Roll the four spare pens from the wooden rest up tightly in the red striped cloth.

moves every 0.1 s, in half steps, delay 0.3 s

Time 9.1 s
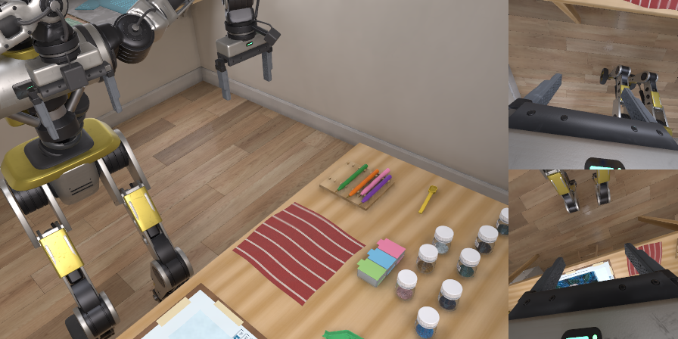C539 R416607423500600500579500562110e367566372 L486630486500600500422500438110e466576555

hold
B505500504
B517500513
B532501525
B545502536
L502502500 B554502542
B556502544
L500500500 B552502541
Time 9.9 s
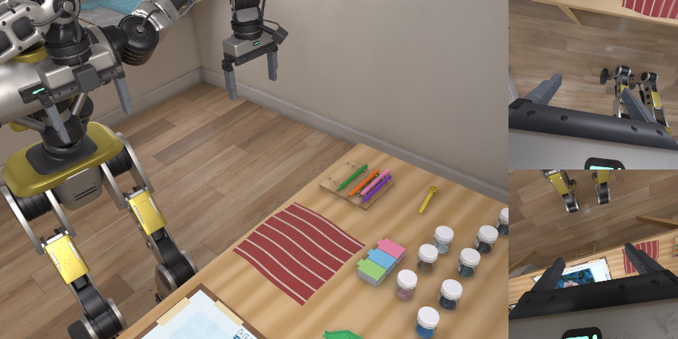C539 R425607418500600500575500566110e375566367 L491630485500600500425500434110e467576553

R500500502 B543501535
B530501524
B514500512
R496498501 L498498500
hold
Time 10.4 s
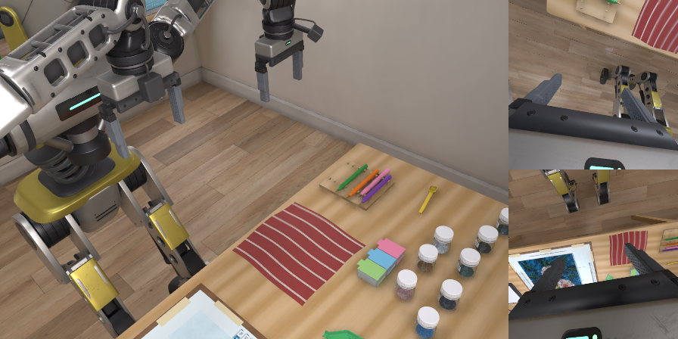C539 R451607407500600500565500576110e410566349 L507630482500600500435500424110e473576547

hold
L502502500
hold
hold
hold
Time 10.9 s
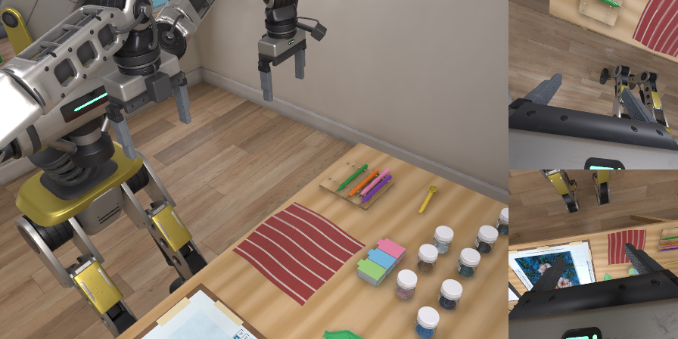C539 R453607406500600500564500577110e414566347 L508630483500600500436500423110e473576546

R502500500
R506502501502498498500
R515504504503498493500
R523506506504496487500
R534508509505494483500e500502498
R542508509507492479500e497502496
R550506510508490474500e499506496
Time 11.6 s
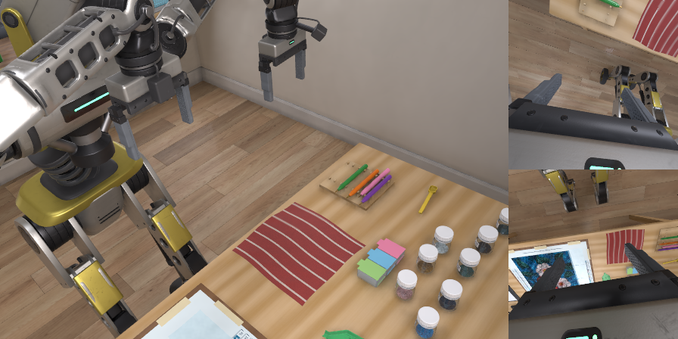C539 R454607407502600501563498577110e415567347 L508630482500600500436500423110e473576546

R559504513507488468500e499510494
R569500511506484463500e499510492
R573494510505482459500e498512490
R576486508505480455500e496512490
R578478505502478451500
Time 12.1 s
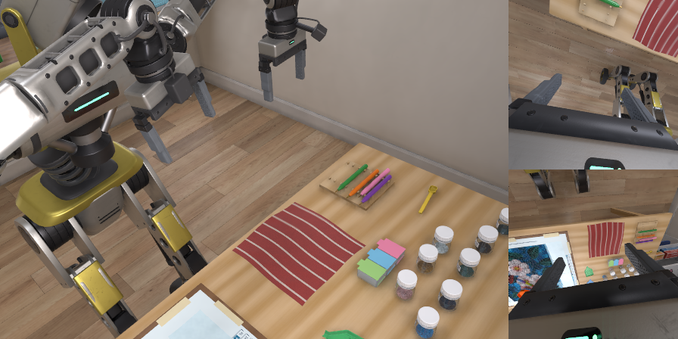C539 R466609409523597507554481582110e415569346 L508630482500600500436500423110e473576546

R578470503498478448500
R576460504495476444500
R572452504490472441500
R564444506486470439500e492514487
R554438507481470436500e490514486
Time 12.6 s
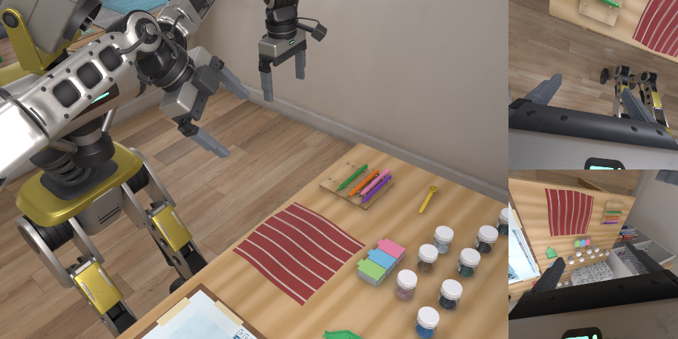C539 R487605411559579517525463589110e414572343 L508630482500600500436500423110e473576546

R540432512479468433500e489520484
R527432518475466433500e489522484
R512436522469464432500e490520486
R497440529462462431500
R481448533458462432500
